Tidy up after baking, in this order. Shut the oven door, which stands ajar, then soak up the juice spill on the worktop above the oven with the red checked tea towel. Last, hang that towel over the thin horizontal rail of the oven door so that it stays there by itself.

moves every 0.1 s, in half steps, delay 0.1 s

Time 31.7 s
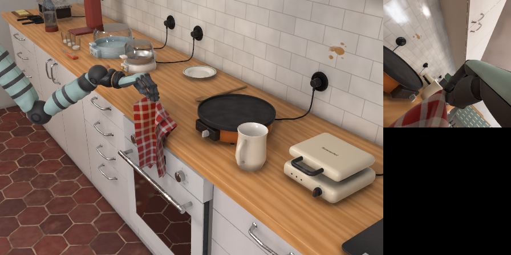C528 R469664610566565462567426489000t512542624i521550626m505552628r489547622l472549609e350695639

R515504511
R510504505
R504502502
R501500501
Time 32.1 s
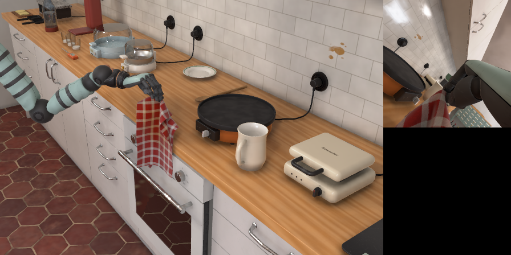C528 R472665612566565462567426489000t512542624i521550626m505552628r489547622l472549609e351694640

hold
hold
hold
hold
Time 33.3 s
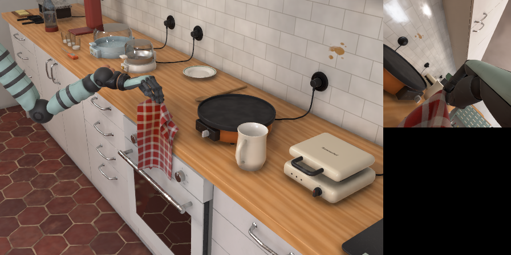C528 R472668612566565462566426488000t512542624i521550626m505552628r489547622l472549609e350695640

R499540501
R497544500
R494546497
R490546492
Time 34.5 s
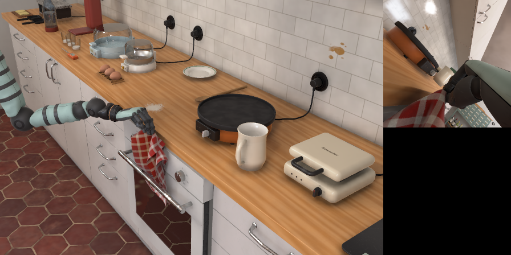C528 R462699606566565462566426488000t512542624i521550626m505552628r489547622l472549609e330702637

R490556492
R492556494
R492556494
R490554492
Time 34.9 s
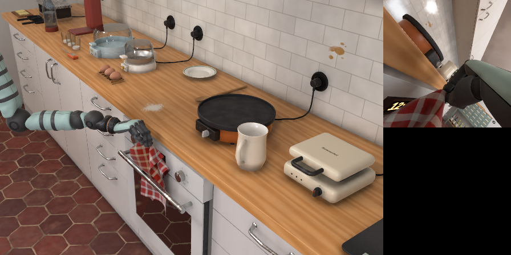C528 R460712604566565462566426488000t512542624i521550626m505552628r489547622l472549609e327703637

R486554491499502501500
R478552485
R471548480498500504500
R467542476
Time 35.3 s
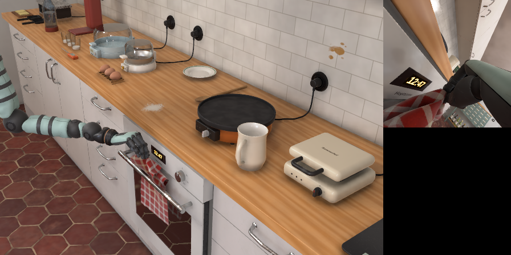C528 R456723601564566460567427489000t512542624i521550626m505552628r489547622l472549609e323704637

R462542473498500504500
R460546474497500506500
R464548476495500507500
R469550477495500507500
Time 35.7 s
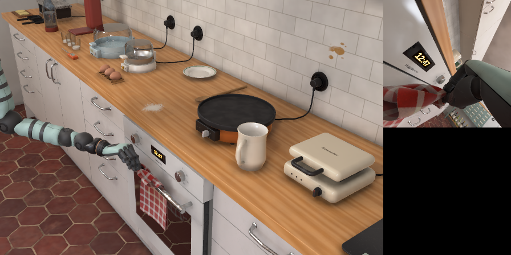C528 R447733595562567459570430491000t512542624i521550626m505553628r489547622l472549609e317705636

R473554479495500507500
R477558483495500507500
R482558486495500507500
R489558494495500507500
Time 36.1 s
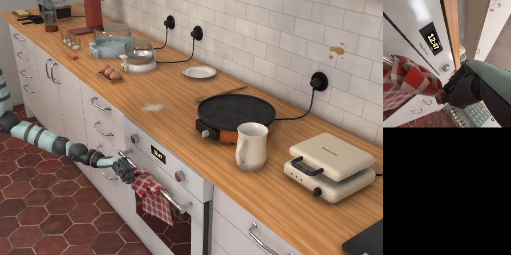C528 R442746592558569457574433493000t512542624i521551626m505553628r489547622l472549609e315705636

R494558497495500507500
R503556500495500507500
R508554503495500507500
R514550509497500506500
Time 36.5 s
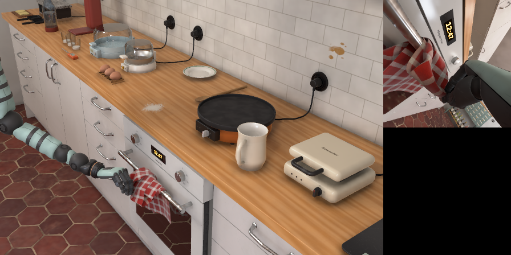C528 R442759591555570454577436496000t512543624i521551626m505553628r489547622l472549609e320705635

R515548514497500506500
R518542514496500504500
R521536514496500504500
R519528512498502504500
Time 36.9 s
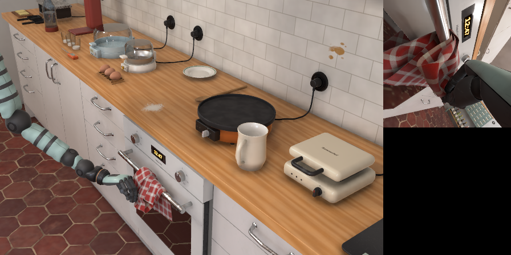C528 R446768594553570452579439498000t512543624i521551626m505553628r489547622l472549609e330702634

R516520512
R511514509500500503500
R505510506
hold
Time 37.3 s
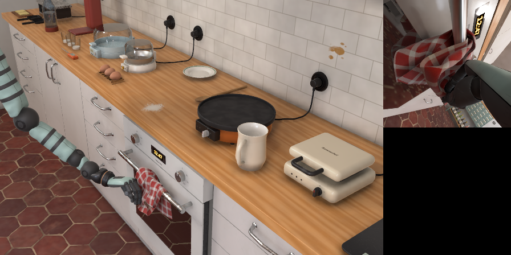C528 R449772596552571452580440497000t511543624i521551626m505553628r489547622l472549609e337700634

R500502500
hold
hold
hold
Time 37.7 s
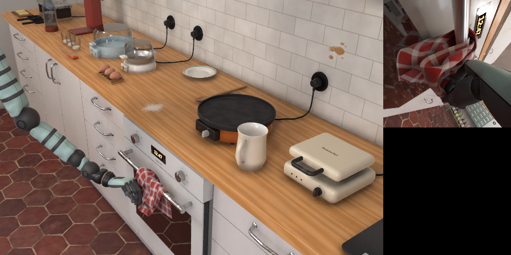C528 R449772596552571452580440497000t511543624i521551626m505553628r489547622l472549609e337700634

hold
hold
hold
hold
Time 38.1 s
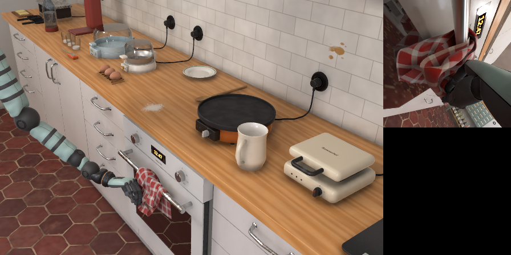C528 R449772596552571452580440497000t511543624i521551626m505553628r489547622l472549609e337700634

Rt508536481i498481491m500488493r500505501l499504501
R499500499t504503499i501510502m500514500r498523505l495522503
Rt503460503i503537503m500538501r496544503l491540499
R497502497t504444499i505551499m500549498r495551498l491542495
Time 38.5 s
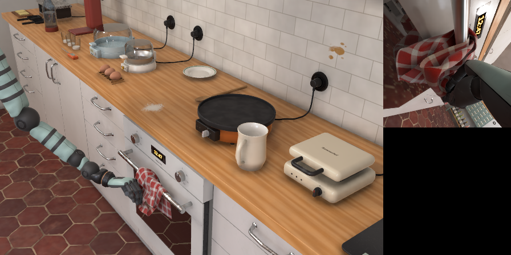C528 R448772596551571452580440497012t513538626i522563628m505567629r487570627l467570612e337700634

R496502498t502447496i504541496m500538496l494526494
R494502497t501475495i502522495m500520496l497512495
R494502497r499506498l498508496
R494502497t500499500
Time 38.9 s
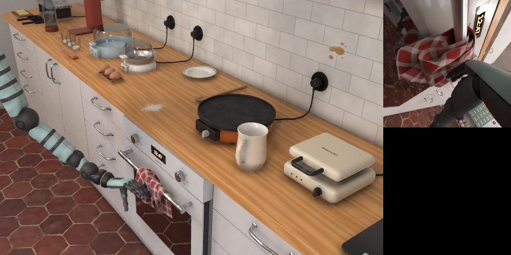C528 R447772595551571452580440497096t515488623i526604625m505606626r484605622l461599605e336701633

R494502497l499503499
R492502497
R488502495
R483502493l500501499
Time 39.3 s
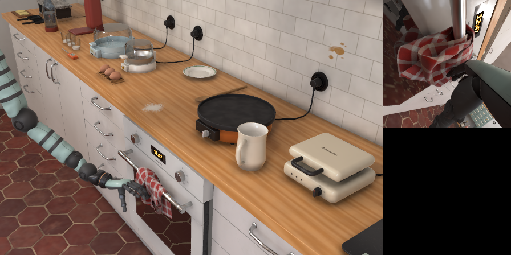C528 R445773595551571452580440497096t515488623i526606624m505607626r484607622l461600604e334701633

R476502492
R471504491
R465502491
R459498491
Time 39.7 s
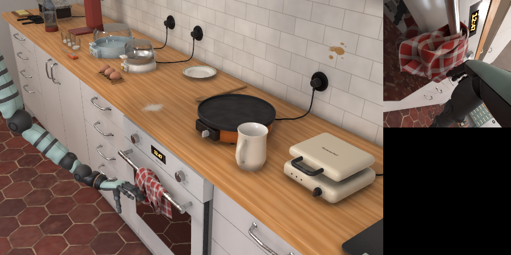C528 R439773593551571452580440497096t515488623i526606624m505607626r484607622l461599605e327703634

R449496495
R441492494
R435490494
R435488494
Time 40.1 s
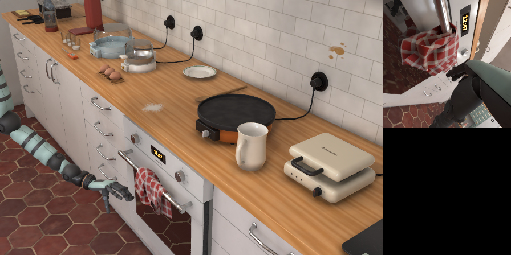C528 R427772591551571452580440497096t515488623i526606624m505607626r484607622l461599605e312706636

R442490496
R451492496
R468494497
R479496497
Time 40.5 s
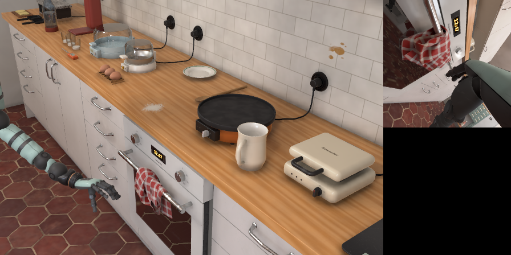C528 R416770591551571452580440497096t515488623i526606624m505607626r484607622l461599605e302706640

hold
hold
hold
hold
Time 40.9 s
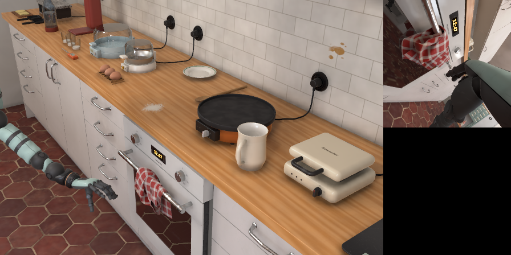C528 R415769590552571452580440497096t515488623i526606624m505607626r484607622l461599605e300706641

hold
hold
hold
hold
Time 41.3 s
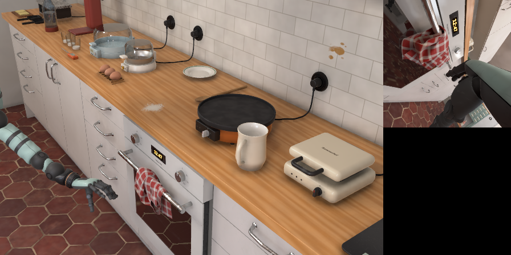C528 R415769590551571452580440497096t515488623i526606624m505607626r484607622l461599605e301706641

hold
hold
hold
hold
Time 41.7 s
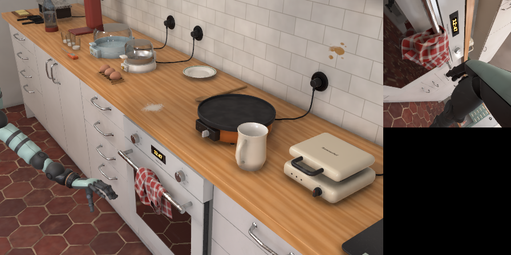C528 R415769590551571452580440497096t515488623i526606624m505607626r484607622l461599605e301706641

hold
hold
hold
hold
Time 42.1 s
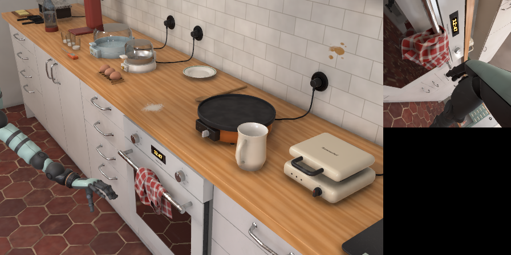C528 R415769590551571452580440497096t515488623i526606624m505607626r484607622l461599605e301706641

hold
hold
hold
hold
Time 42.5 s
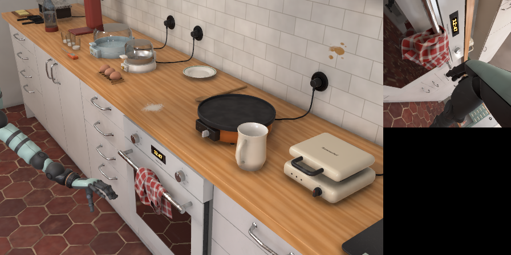C528 R415769590551571452580440497096t515488623i526606624m505607626r484607622l461599605e301706641

done
